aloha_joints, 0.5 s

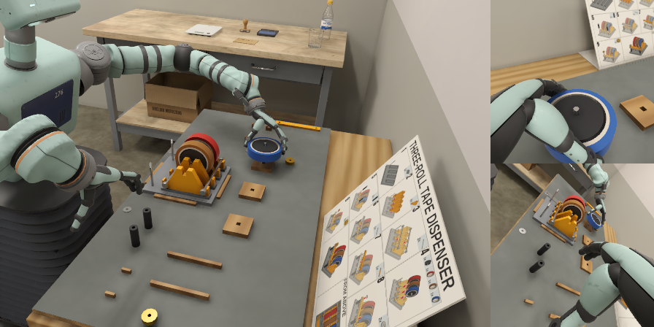R joints 76 98 -45 111 150 -80 -16, 475 -278 176, 0 0 -100, 32 95 0, 81, tips 13 -27 94, 18 105 94, 3 106 95. L joints 76 70 -58 88 107 -44 55, 663 204 74, -3 -64 -77, -100 0 3, 81, tips 12 10 102, 17 -98 98, 3 -97 102. Torso joints 134. Base. Camera 820 -727 621, -18 82 -54, 97 25 5
[1.322, 1.226, -1.006, 1.534, 1.862, -0.761, 0.960, 1.00, 0.012, 0.010, 0.102, 0.017, -0.098, 0.098, 0.003, -0.097, 0.102, 1.334, 1.710, -0.786, 1.931, 2.626, -1.398, -0.275, 1.00, 0.013, -0.027, 0.094, 0.018, 0.105, 0.094, 0.003, 0.106, 0.095, 0.134, 0.000, 0.000, 0.000]

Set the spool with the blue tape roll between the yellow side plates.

[1.366, 1.220, -1.035, 1.549, 1.817, -0.803, 1.022, 1.00, 0.012, -0.002, 0.105, 0.017, -0.093, 0.100, 0.003, -0.088, 0.103, 1.333, 1.711, -0.786, 1.930, 2.626, -1.398, -0.277, 1.00, 0.013, -0.027, 0.094, 0.018, 0.105, 0.094, 0.003, 0.106, 0.095, 0.134, 0.000, 0.000, 0.000]
